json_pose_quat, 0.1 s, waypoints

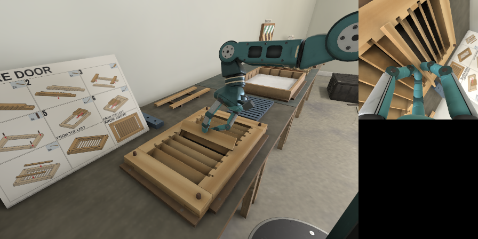R 465 -87 60, 52 36 -78, 85 -23 47, 2, tips 0 -7 150, 12 7 152, -5 3 151. Base. Camera 475 393 357, 15 -86 -48, -99 -16 -2
{"arm": {"position": [0.465, -0.087, 0.060], "rotation": [0.039, 0.710, 0.620, 0.332], "gripper": 0.002, "thumb": [0.000, -0.007, 0.150], "index": [0.012, 0.007, 0.152], "middle": [-0.005, 0.003, 0.151]}, "base": [0.000, 0.000, 0.000]}

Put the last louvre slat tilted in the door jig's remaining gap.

{"arm": {"position": [0.464, -0.094, 0.056], "rotation": [0.035, 0.715, 0.609, 0.341], "gripper": 0.000, "thumb": [0.000, 0.004, 0.144], "index": [-0.006, -0.004, 0.140], "middle": [0.012, -0.006, 0.139]}}
